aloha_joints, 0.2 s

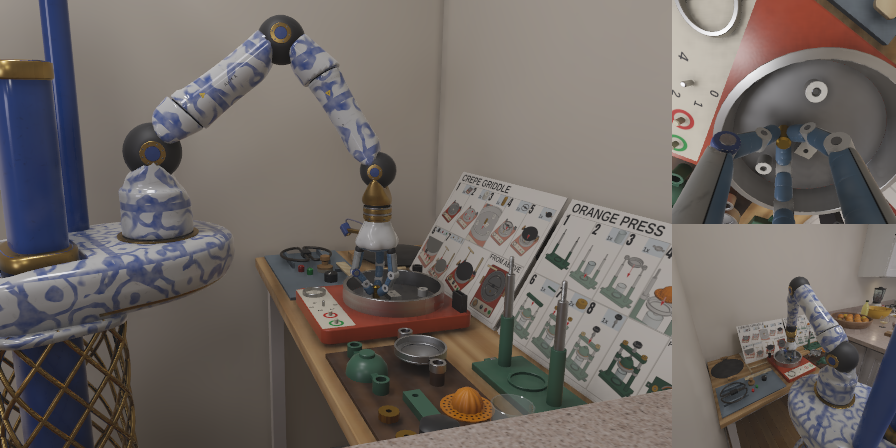R joints 21 44 -18 107 23 32 -32, 427 -258 64, -1 -1 -100, 93 -37 0, 10, tips 0 -13 145, 11 6 145, -12 6 146. Torso joints 576. Base. Camera -349 -1110 462, 60 77 -22, 79 -62 0
[0.363, 0.776, -0.309, 1.872, 0.398, 0.553, -0.550, 0.07, 0.000, -0.013, 0.145, 0.011, 0.006, 0.145, -0.012, 0.006, 0.146, 0.576, 0.000, 0.000, 0.000]

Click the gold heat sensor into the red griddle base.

[0.364, 0.778, -0.307, 1.871, 0.399, 0.553, -0.551, 0.00, 0.000, 0.001, 0.138, -0.008, -0.004, 0.133, 0.007, -0.005, 0.133, 0.576, 0.000, 0.000, 0.000]
